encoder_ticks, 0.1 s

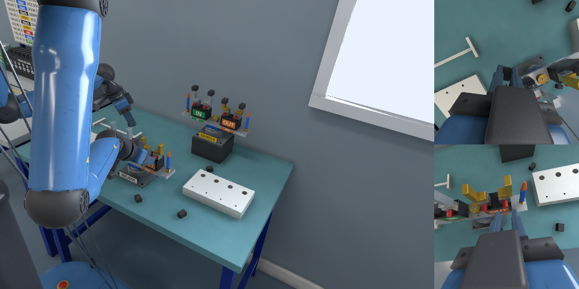R joints -30 -41 124 -30 -45 44, 324 -166 148, 71 0 -70, 1 -100 0, 23. L joints -24 -1 108 4 -86 -10, 467 29 172, 31 -21 -93, -56 -83 0, 18. Torso joints 837. Base. Camera -327 -715 779, 77 34 -55, 46 -88 10
1706,1577,3455,1706,1537,2549,23,1777,2039,3282,2092,1072,1934,18,837,0,0,2048

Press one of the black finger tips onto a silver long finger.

1709,1578,3455,1709,1537,2544,23,1736,2005,3388,2038,1002,2071,1,837,0,0,2048
